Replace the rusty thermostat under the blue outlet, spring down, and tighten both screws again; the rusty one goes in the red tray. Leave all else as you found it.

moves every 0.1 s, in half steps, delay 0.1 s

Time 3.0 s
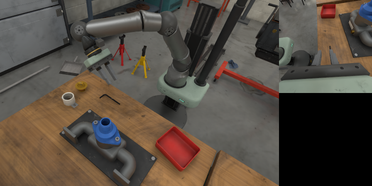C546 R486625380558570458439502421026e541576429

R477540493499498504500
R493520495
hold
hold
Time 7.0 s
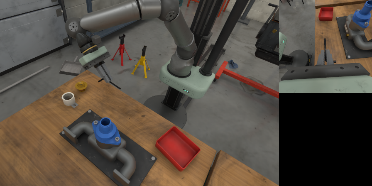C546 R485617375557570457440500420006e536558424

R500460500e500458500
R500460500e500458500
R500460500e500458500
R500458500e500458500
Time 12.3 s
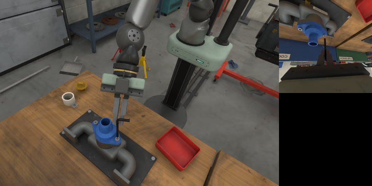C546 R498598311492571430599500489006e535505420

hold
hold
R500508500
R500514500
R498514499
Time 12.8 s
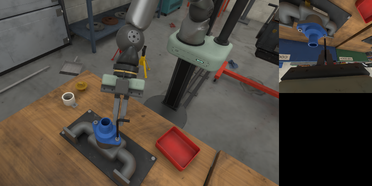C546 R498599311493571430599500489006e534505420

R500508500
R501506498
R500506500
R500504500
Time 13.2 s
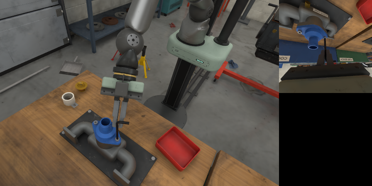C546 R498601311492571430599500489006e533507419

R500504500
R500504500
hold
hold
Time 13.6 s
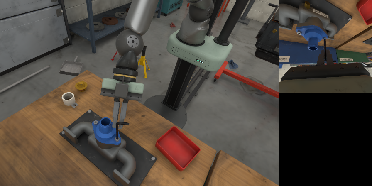C546 R498601311493571430599500489006e532507419

R500500500500500500540
R500500500500500500540
R500500500500500500540
R500500500500500500540
R500500500500500500538
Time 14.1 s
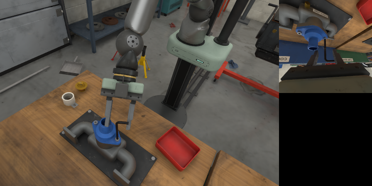C546 R498601311493571430599500489058e532507419

hold
R500500500502496501500
R501500498510482502500
R503500497519464501500
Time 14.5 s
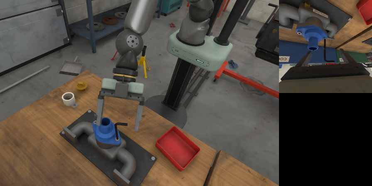C546 R498601311493572431600500490096e533507419

R506498496531442504500
R503496499541424510500
R504498500547418518500
R504500500544416524500
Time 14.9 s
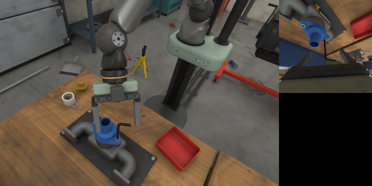C546 R499601310515585450595501532096e535514409

R504502500539414531500
R504506500533414537500
R506506496525418540500
R505506498519424540460
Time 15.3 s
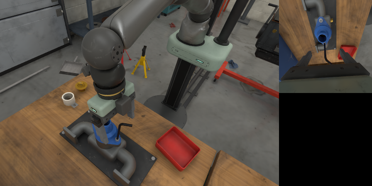C546 R499601310513599490555501583096e538533393

R503504499511442532500
R501500498505462521460
R501498498501480509460
R503502499501494503460
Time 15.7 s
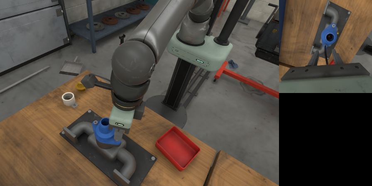C546 R500602310491600501513500599044e546532389

R500500500500500500484
hold
hold
hold
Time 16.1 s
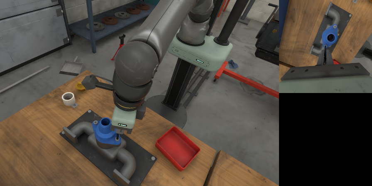C546 R500602310490599501510500600005e546531389

hold
R500502500498498499500
R497504501499494497500
R497504501501478498500
R499504502500464500500
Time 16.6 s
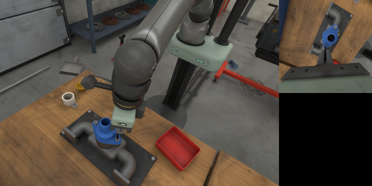C546 R500602310491600500506501600005e545531390

R499504502500454500500
R499504502500450500500
R499504502500450500500
R499504502500450500500
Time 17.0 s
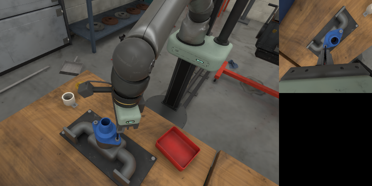C546 R500602310492600497472501596005e544529392

R499504502502450501500
R499504502500452500500
R499504502500458500500
R499504502500468500500
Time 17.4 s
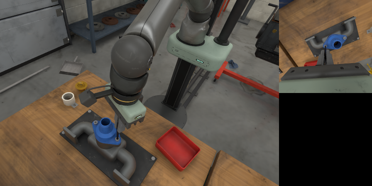C546 R499602311493600494439501579005e541527394

R500504500500482500500
hold
hold
R500494500501502498500
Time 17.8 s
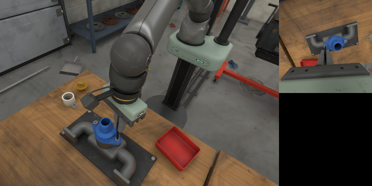C546 R499602311493600493430500572005e540526395

R502484505501506498500
R504480517500522500500
R505482530500542500500e519462512
R500488539501564498500
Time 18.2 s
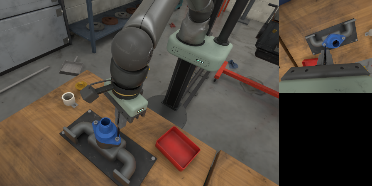C546 R500599313493600494440501580005e541524397

R494490543501578498500
R484490541501584498500
R478492534499588497500
R470496527499588497500
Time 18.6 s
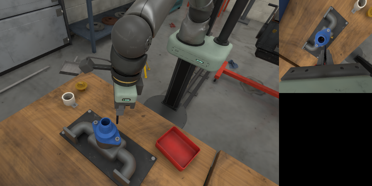C546 R498597322492600498495501600005e545516400

R464496520499586497500
R459498512499586497500
R455500504500586500500
R453504494500582500500
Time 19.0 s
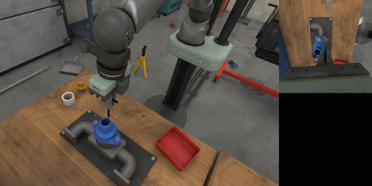C546 R489596326494600502558502581005e544519399

R454506486498574499500
R463506485497554501500
R477506489499534502500
R490504492500516500500
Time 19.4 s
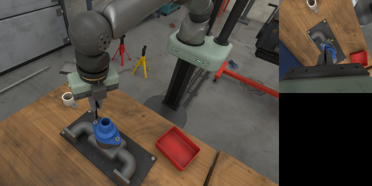C546 R481597324495600503589503545005e539531394

hold
hold
hold
R501508498500500500500
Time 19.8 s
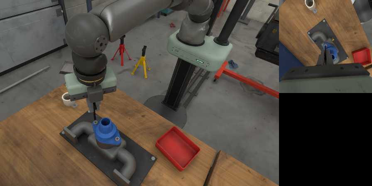C546 R480598323496600504591502541005e537536393

R503514499
R503512499
R501506498
R498506499
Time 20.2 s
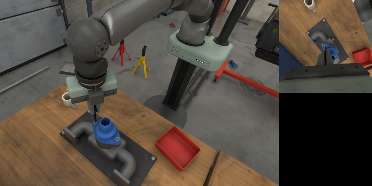C546 R480600323496600504591503541005e537536393

R500506500
R500504500
R500504500
hold
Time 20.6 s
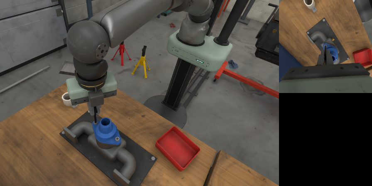C546 R480601323496600504591502541005e537536392

hold
hold
R500500500503486499500
R500502500503468499500
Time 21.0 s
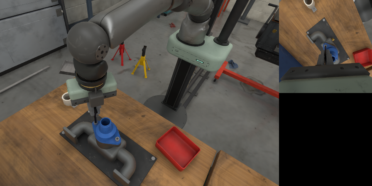C546 R480601323496600504591502542005e537536392

R502502501502456501500
R501502503500450500500
R501502503503448499500
R500504500503448499500
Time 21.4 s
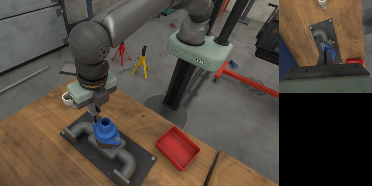C546 R480601323495600503571502570005e537535393

R502504501502448501500
R501502503500450500500
R499500502500456500500
R500500500502466501500
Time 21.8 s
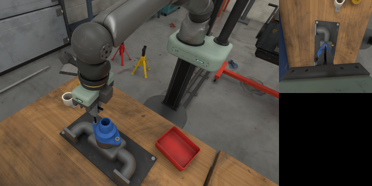C546 R481602323494600502539501592005e537532395

R500500500502482501500
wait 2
R500500500500500500540
R500500500500500500540
R500500500500500500540
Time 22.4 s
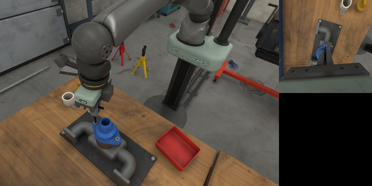C546 R481602323494600502528500596005e536532395

R500500500500500500540
R500500500500500500540
R500500500500500500540
R500500500500500500540
R500500500500500500540
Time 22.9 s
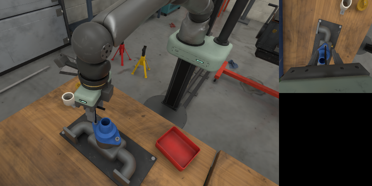C546 R481602323494600502528500596046e536532395

R500500500500500500540
R500500500500500500513
R500500500500504500500
R500500500497518492500
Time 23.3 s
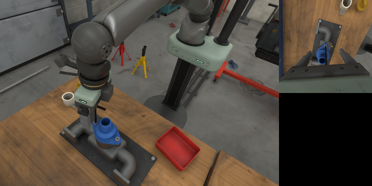C546 R481602323494600502528500596096e536532395

R500500500492536482500
R497498501483558472500
R499496504477574465500
R499492502469582464500e478446549
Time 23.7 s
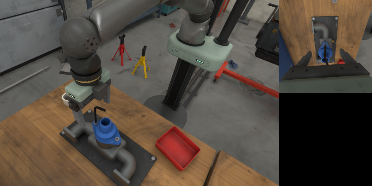C546 R480602323509599492559502581096e532534397

R497496501462586470500
R497498501458586477500
R499502502455584482500
R500504500454582491500
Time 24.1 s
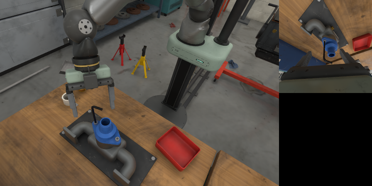C546 R480601323512589455596501527096e530518410

R497504501458576498460
R496504505470558501500
R496504505481538503460
R499502502490520503460
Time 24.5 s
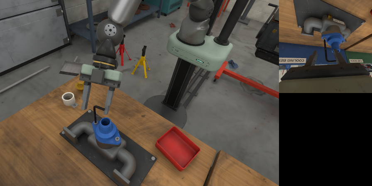C546 R480602324484573433597500477045e530507423

R500500500497506501460
R500500500500500500483
hold
hold
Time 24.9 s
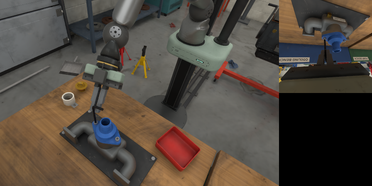C546 R480602324480571432596500471006e528506426

hold
hold
R500486500
R499474502502502501500
R499478514510512497500
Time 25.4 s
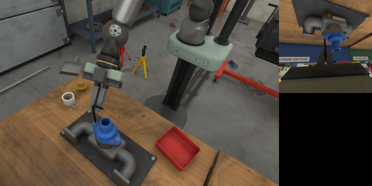C546 R480600324480571433596500471006e529506426

R497492529520526493500
R497502546529538488500e608480429
R497510561533546483500e597494433
R496524576537556476500e580512433
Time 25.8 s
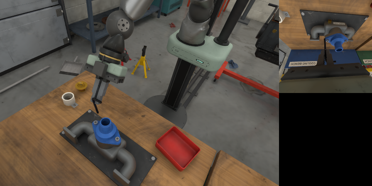C546 R479599332473582450588499452006e546500416

R498534581540564469500e558532428
R503542581541568462500
R505546579537570456500
R507552574528570451500
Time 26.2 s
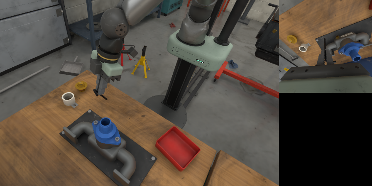C546 R480607349482598487555499416006e558506402

R510554568521570446500
R513556561514570443500
R513558555505568444500
R512560550498568445500
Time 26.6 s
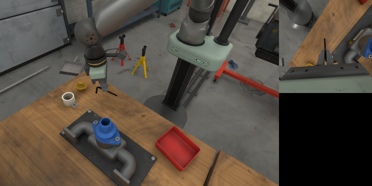C546 R482619363521598501504500400006e545519397

R511564547490568444500
R507568542484564448500e417550540
R504566534482556458500
R502556522484542470500
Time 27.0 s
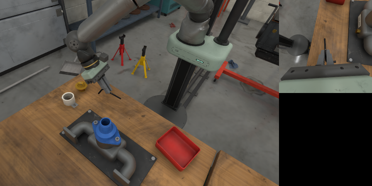C546 R484633373552582474455500411006e527530405

R502542512488526482500
R500530504493514491500
R502522501
R500514500
